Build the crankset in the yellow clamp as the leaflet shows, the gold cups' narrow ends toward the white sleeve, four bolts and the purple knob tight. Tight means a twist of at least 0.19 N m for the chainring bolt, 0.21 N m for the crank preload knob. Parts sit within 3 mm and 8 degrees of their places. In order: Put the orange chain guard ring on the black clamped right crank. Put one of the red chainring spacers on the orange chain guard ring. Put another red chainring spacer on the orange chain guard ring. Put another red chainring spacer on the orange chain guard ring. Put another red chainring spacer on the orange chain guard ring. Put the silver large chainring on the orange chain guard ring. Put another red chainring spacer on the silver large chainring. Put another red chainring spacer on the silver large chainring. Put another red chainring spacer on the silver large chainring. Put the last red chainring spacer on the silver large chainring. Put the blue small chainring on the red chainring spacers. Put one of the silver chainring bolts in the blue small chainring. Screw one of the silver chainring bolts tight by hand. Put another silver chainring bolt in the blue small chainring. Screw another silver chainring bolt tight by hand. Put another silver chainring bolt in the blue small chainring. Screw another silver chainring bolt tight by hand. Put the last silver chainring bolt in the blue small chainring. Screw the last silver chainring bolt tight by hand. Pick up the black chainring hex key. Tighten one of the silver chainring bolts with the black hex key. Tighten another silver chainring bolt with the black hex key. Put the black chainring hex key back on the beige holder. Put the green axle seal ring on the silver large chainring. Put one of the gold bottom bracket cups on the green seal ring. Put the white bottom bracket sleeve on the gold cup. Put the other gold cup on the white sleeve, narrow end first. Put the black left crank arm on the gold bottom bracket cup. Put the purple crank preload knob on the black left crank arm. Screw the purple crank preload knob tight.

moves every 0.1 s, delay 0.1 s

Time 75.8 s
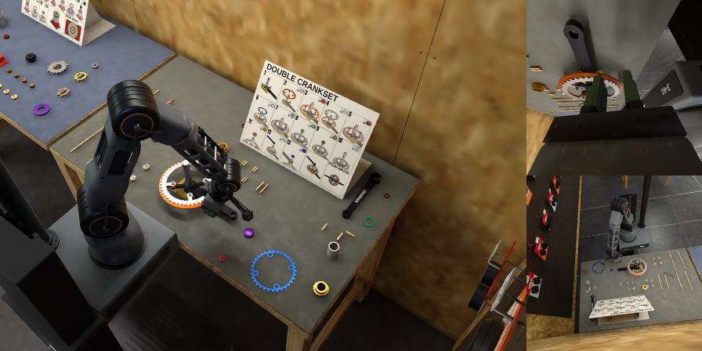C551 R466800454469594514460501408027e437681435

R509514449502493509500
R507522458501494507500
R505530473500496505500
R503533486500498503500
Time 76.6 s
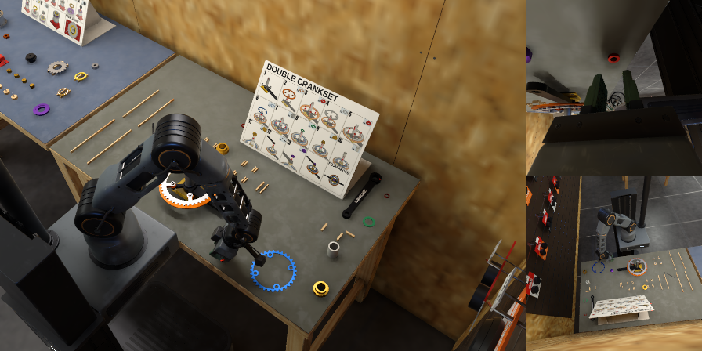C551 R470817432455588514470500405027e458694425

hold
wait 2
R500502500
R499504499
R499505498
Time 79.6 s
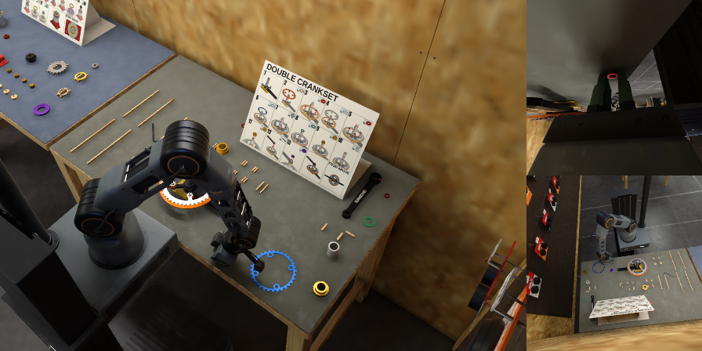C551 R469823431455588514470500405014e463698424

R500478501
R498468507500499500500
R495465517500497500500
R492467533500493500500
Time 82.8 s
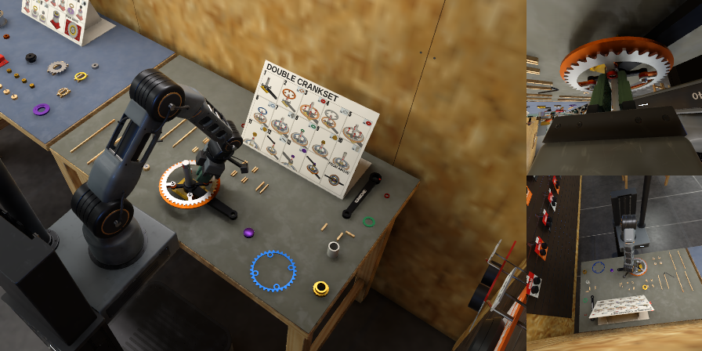C551 R454810493454588494513500401014e443695462

R500502500
hold
hold
R500500500500500500510
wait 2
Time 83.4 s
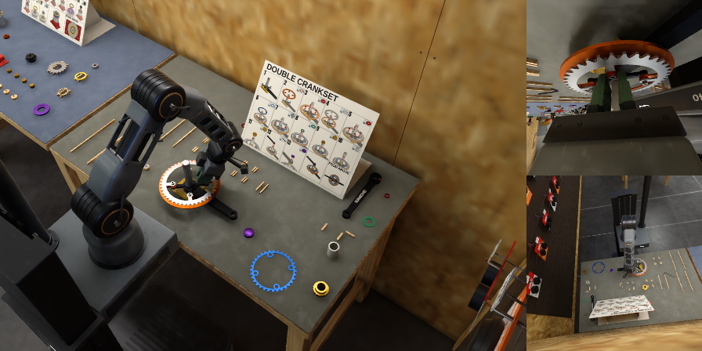C551 R454810493454588494513500401014e443695463

hold
hold
hold
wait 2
R500493501500498500503
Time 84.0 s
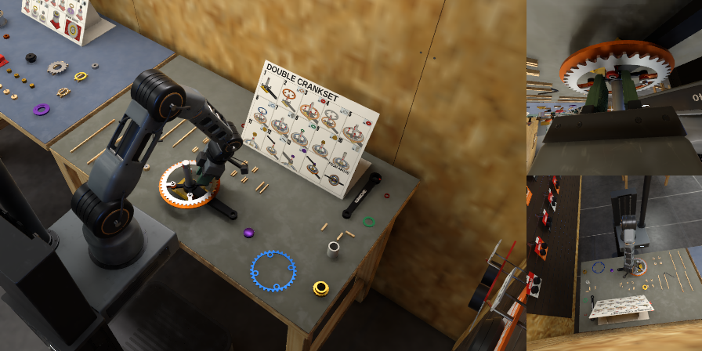C551 R454810493454588494513500401024e443695463

R501487504500494500500
R501486511500485501500
R502489519499475502500
R502493526498465503500
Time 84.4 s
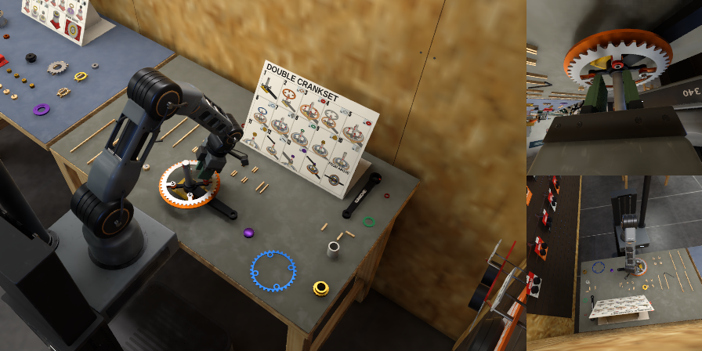C551 R455805497455588484533500406027e441695465

R503496530497460504500
R504497531497458503500
R505497532497458502500
R505496532497458502500
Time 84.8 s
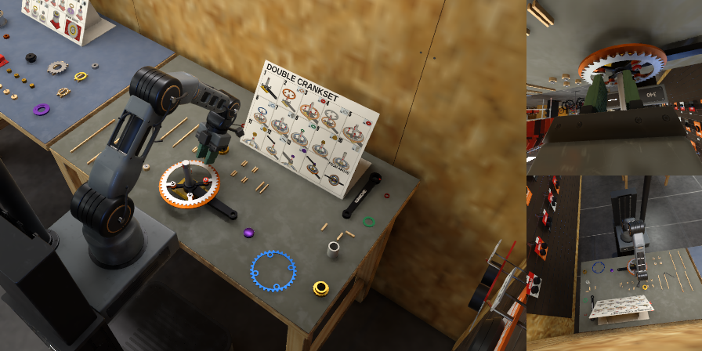C551 R456804509466585460576500435027e439702475

R506497532496458502500
R506497533496458501500
R506497534496458500500
R507496534496457499500
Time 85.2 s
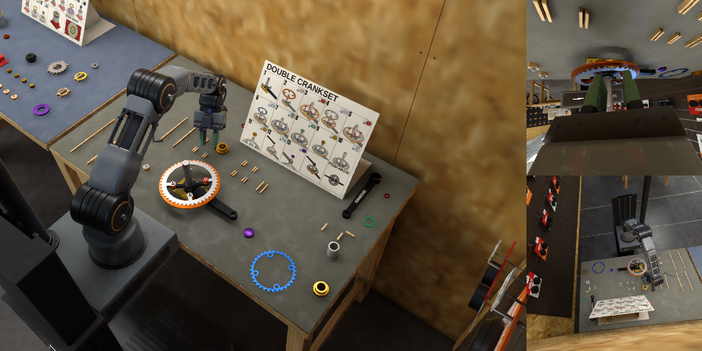C551 R459802523495582443600500492027e433712486

R507497535496457499500
R507497536497458499500
R507497537497458498500
R509498537497457497500
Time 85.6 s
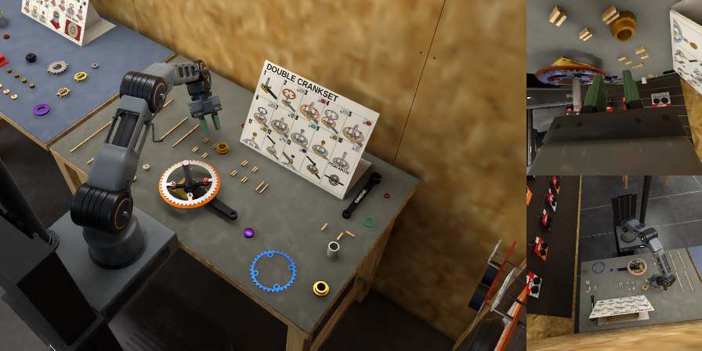C551 R461801538532578447586500551027e426719492

R511500539498457497500
R516505540498459497500
R522510539499462497500
R531518535500469497500
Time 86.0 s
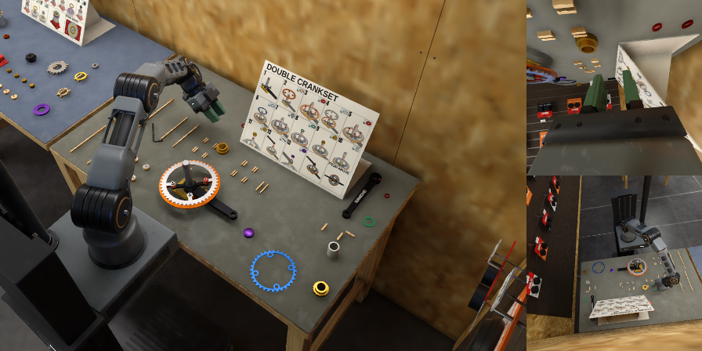C551 R468803556562574476535501594027e420723496

R538524529501476498500
R540528520501486499500
R537526512501494499500
R528520506
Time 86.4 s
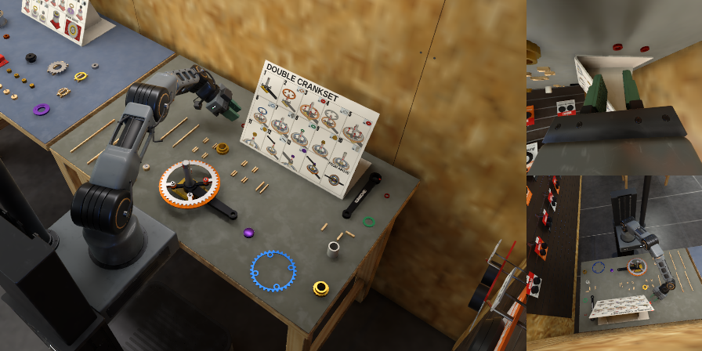C551 R483813565568573491513501599027e427736498

R519513503
R509507501
R504503500
hold
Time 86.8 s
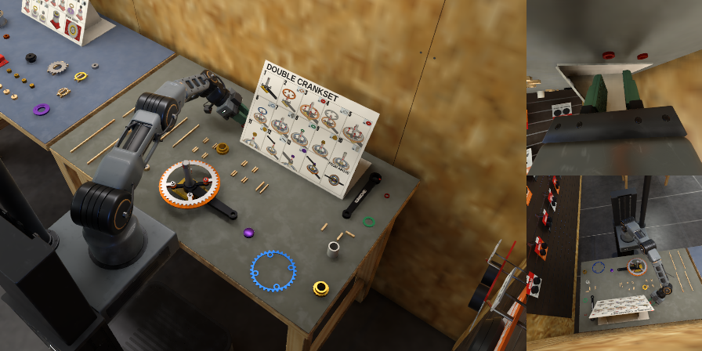C551 R488817566568573491513500599027e429742498

hold
hold
R500501500
R501503500
R501506499
